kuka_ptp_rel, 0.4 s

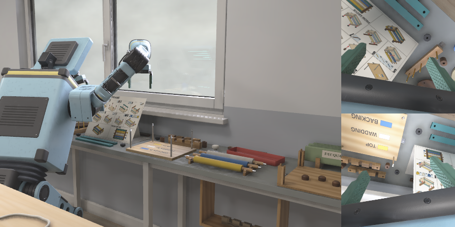R joints 43 132 9 103 135 -98 16, 369 -435 1118, 0 0 -100, 0 100 0, 110. L joints 143 16 -84 77 -67 87 -118, 552 -2 1037, 2 -32 -95, 5 95 -32, 110. Torso joints 303. Base. Camera -1505 -943 1274, 97 17 -16, 18 -98 1

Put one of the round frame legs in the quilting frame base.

R: PTP_REL {A1 0.11, A2 0.01, A3 0.00, A4 0.01, A5 0.03, A6 -0.06, A7 0.01}
L: PTP_REL {A1 -4.67, A2 11.72, A3 3.50, A4 -3.75, A5 2.78, A6 -0.69, A7 -15.86}
